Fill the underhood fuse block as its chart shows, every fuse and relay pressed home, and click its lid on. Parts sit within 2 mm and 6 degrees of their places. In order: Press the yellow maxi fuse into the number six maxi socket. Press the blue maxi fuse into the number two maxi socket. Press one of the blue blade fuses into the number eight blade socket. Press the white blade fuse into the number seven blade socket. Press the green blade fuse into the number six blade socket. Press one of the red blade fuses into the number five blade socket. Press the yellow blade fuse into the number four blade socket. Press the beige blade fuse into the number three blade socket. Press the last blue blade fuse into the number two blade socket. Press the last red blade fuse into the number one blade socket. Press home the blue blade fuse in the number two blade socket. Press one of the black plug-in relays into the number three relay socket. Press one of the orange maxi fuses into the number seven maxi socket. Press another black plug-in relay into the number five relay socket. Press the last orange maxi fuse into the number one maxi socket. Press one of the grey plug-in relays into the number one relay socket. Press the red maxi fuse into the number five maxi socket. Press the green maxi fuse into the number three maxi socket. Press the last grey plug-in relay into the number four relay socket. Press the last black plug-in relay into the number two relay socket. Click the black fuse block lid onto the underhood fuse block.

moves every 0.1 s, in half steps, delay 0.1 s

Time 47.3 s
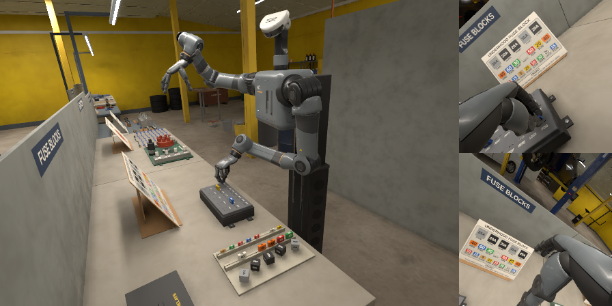C520 R435519539501600501404501471096t517487622i529606623m506607625r482607621e471512623 L482634527491599495588510546000t514458623i524444624m506443625r486458556e574596480

L500500500
L500502502
L498504504
L498506502
L500510500
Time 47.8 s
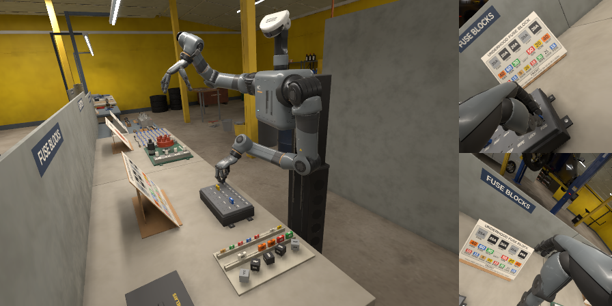C520 R435519539501600501404501471096t517487622i529606623m506607625r482607621e471512623 L482634527491599495588510546000t516459623i524444625m506445624r486458556e574596480

L500512500
L500512500t510456470i498529484
L500516500
L500520500
L500524500
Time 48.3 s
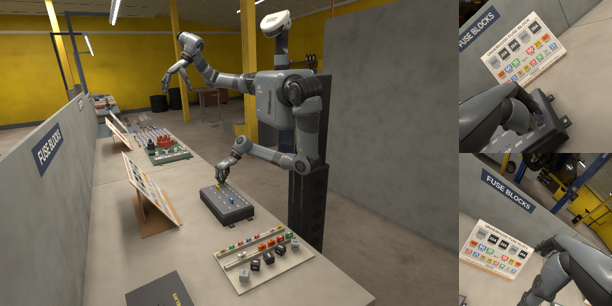C520 R436519539500600501404501471096t517487622i529606623m506607625r482607621e471512623 L482635528490599495588511547000t518459623i524444625m506446624r486458556e574596480

L500528500t507455469i498527486m500521487
L500532500
L498500500500500498500
hold
hold
